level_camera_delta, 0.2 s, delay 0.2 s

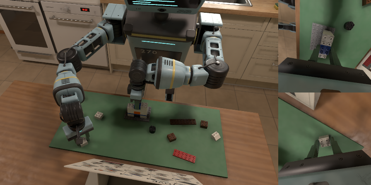R -242 812 475, 0 100 0, -84 0 -54, 37. L 2 742 633, 0 100 0, -16 0 -99, 31. Base. Camera 843, 1 72 69, 100 -1 0

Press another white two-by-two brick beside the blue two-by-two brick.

R500500500500500500479 L500501500500500500516 B500500500
